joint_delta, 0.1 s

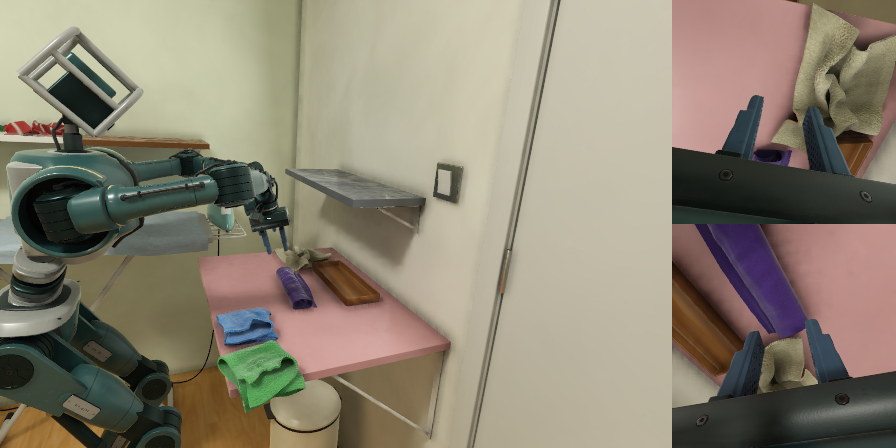R joints 103 13 -103 85 89 -77 2, 528 -13 110, 26 -1 -97, -91 35 -25, 40. L joints 95 39 -92 95 82 -82 -38, 542 172 115, 26 0 -97, 96 -7 26, 38. Torso joints 332. Base. Camera 218 -1087 490, 41 88 -26, 91 -41 7

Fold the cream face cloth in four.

R500501500500500500500500 L500499500499500500500500 B508527500
